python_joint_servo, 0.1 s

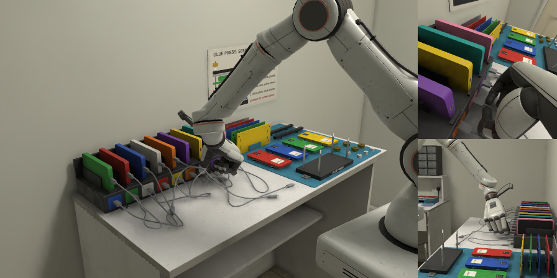R joints -20 38 100 -74 50 140, 718 101 18, 37 13 -92, 21 -98 -6, 0, tips 25 53 153, 26 81 155, 9 61 104, -14 57 93, -30 56 84. Torso joints 518. Base. Camera -288 748 572, 79 -51 -34, -55 -84 -2
arm.servo_j([-0.357, 0.668, 1.754, -1.287, 0.880, 2.443])
arm.gripper.move(0.000)
arm.move_thumb(0.025, 0.053, 0.153)
arm.move_index(0.026, 0.081, 0.155)
arm.move_middle(0.009, 0.061, 0.104)
arm.move_ring(-0.014, 0.057, 0.093)
arm.move_little(-0.030, 0.056, 0.084)
torso.move(0.518)
base.move(0.000, 0.000, 0.000)

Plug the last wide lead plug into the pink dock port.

arm.servo_j([-0.355, 0.679, 1.733, -1.280, 0.885, 2.428])
arm.move_thumb(0.026, 0.061, 0.150)
arm.move_index(0.028, 0.073, 0.152)
arm.move_middle(0.009, 0.061, 0.102)
arm.move_ring(-0.014, 0.058, 0.091)
arm.move_little(-0.030, 0.056, 0.083)
